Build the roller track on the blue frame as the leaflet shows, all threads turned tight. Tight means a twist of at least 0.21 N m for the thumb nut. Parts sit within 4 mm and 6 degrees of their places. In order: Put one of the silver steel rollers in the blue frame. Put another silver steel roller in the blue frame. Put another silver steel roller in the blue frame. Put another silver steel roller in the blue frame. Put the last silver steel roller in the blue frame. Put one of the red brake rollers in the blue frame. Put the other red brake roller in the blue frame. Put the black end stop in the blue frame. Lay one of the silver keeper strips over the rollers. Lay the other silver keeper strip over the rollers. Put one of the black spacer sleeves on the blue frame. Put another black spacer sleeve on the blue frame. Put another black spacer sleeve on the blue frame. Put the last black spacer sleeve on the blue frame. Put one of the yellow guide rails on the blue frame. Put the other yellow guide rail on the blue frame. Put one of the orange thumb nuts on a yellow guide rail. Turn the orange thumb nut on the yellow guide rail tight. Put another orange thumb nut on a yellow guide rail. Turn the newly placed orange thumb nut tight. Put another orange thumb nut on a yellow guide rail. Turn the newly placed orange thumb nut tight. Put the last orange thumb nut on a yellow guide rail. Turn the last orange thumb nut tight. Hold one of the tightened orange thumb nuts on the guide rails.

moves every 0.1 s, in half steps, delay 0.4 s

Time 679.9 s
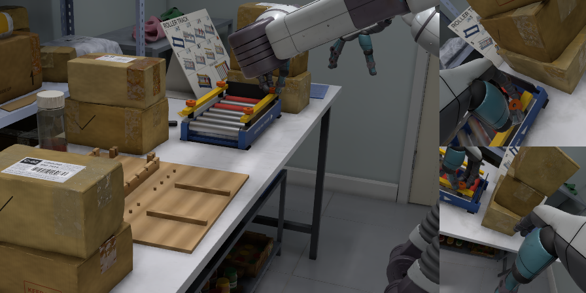C520 R615610756500600500419500559119t521486652i530630654m506630655e725601687 L549623735500600501562501421015t528463653i535422656m508432653e528567603

Lt500501500i500499500m500499500
hold
Lt499500500i500499500m500499500
Lt499500500m500498500
Lt499502500i499497500m500496500
Lt497506500i499493499m500488501
Lt494510500i498490499m501482501
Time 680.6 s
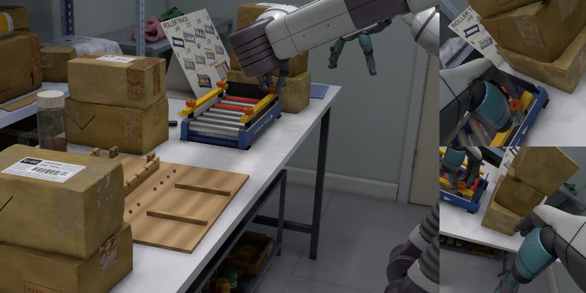C520 R615610756500600500419500559119t521486652i530630654m506630655e725601687 L549623735500600500561500421019t529465653i536420656m508431653e528566603

Lt494507500i499495499m501480501
Lt496502500m501491501
Lt498498500i500502500m500499501
L500498500t499497500
L500482500t499497500m500503500
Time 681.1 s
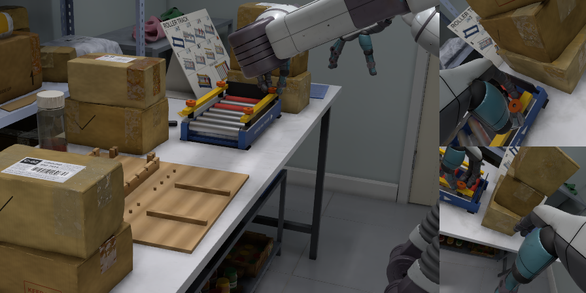C520 R615610756500600500419500559119t521486652i530630654m506630655e725601687 L549623735500600500561500421037t525472653i534412655m509417654e528566603

L497462501500498500500
L480446508500492500500e490472511
L461446516500484500500e493468519
L439464523500472500500e502476528
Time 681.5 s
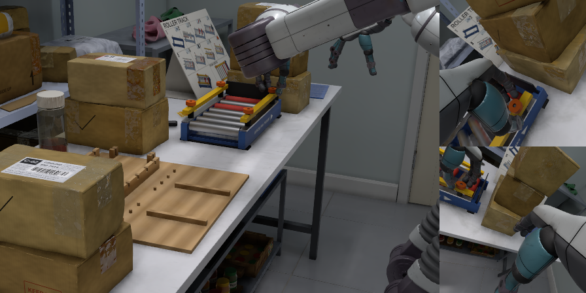C520 R615610756500600500419500559119t521486652i530630654m506630655e725601687 L549622735500600500561500421039t522472653i534413655m509413655e528566603

L426488527500464500500e512488533
L425500529500462500500e519494539
L425500529500462500500e519492541
L427500528499462502500e518480545
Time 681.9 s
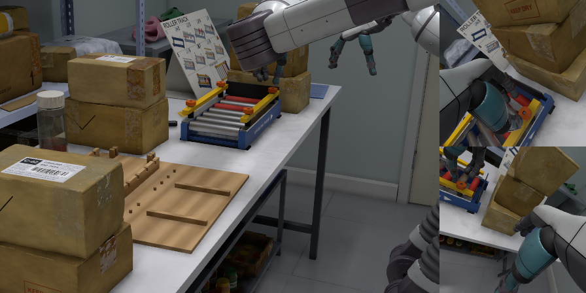C520 R615610756500600500419500559119t521486652i530630654m506630655e725601687 L544612737500600500567500426036t522470653i534414655m509414654e527561606

L426500527499462502500e513458549
L420498529501462503500e518456554
L418504530501464503500e528468555
L434526525502472501500e533494546
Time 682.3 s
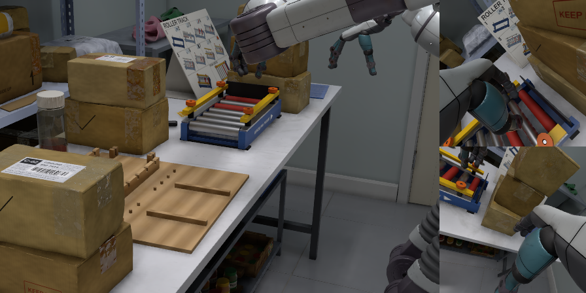C520 R615610756500600500419500559119t521486652i530630654m506630655e725601687 L531612742501600500582499443036t522470653i534414655m509414654e529560612

L455540518502482501500e528506532
L478546507
L494534504
L500526500
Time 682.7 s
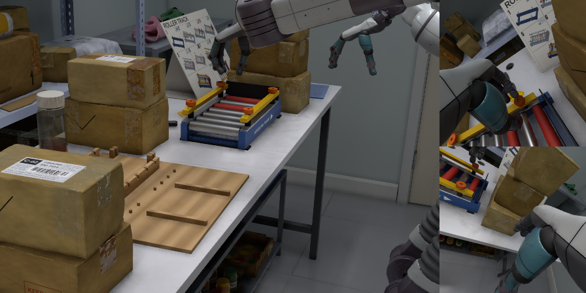C520 R615610756500600500419500559119t521486652i530630654m506630655e725600687 L513613749501600500595499470036t522470653i534414655m509414654e535552625

L501524498
L501516498
L500506500
hold
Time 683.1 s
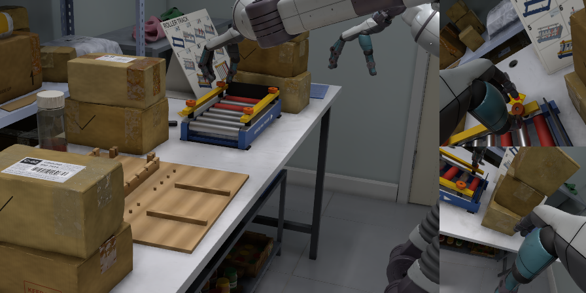C520 R615610756500600500419500559119t521486652i530630654m506630655e725601687 L509620750501600500597499475036t522470653i534414655m509414654e538554627

hold
Lt500499500i500503500m500502500
L499498502t500496500i500507500m500505500
Lm500505500
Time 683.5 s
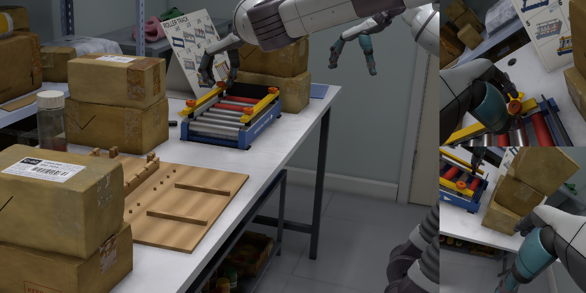C520 R615610756500600500419500559119t521486652i530630654m506630655e725601687 L509623750501600501597499475036t522470653i534414655m509414654e539556627

L499500502t500496500i500507500m500505500
L500502500499506502500t500496500i500507499m500505500
L500500500499512502500t499500500i500507499m500505500
L501500498500522500500t500501500i500501499m500505500
L500500500501532498500m500505500
